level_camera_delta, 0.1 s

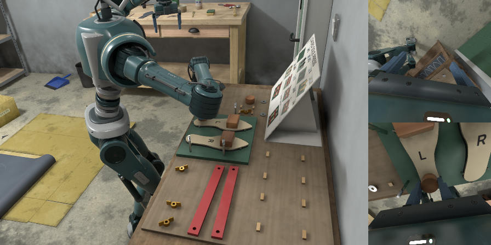R 22 655 1112, 0 100 0, -29 0 -96, 40. L -117 443 1622, -1 100 0, 97 1 22, 110. Base. Camera 730, -4 53 85, 100 8 0

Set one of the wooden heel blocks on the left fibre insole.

R501504500500500500490 L500500500 B500500500
